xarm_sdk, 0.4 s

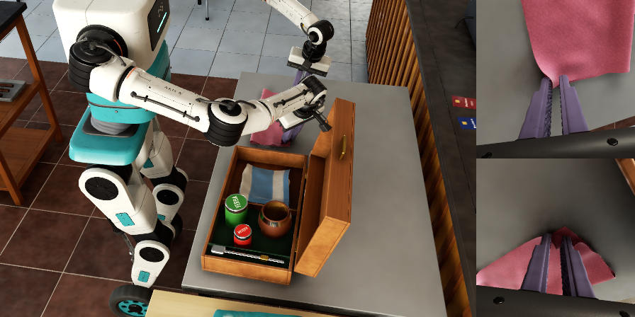R 498 19 24, -16 34 -93, -80 -59 -8, 15. L 519 253 25, -19 17 -97, -97 10 20, 12. Base. Camera 451 -1074 973, -7 72 -69, 99 10 0
right.set_servo_cartesian([498.1, 19.3, 23.7, -174.9, 21.7, -51.5])
right.set_gripper_position(96)
left.set_servo_cartesian([519.3, 253.0, 24.5, 168.1, 8.5, -97.5])
left.set_gripper_position(77)
base.move(0.0, 0.0, 0.0)

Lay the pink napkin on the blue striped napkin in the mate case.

right.set_servo_cartesian([499.2, 19.0, 25.7, -174.5, 21.4, -51.8])
right.set_gripper_position(211)
left.set_servo_cartesian([520.4, 252.9, 26.6, 168.6, 8.6, -97.9])
left.set_gripper_position(183)
base.move(0.0, 0.1, 0.0)
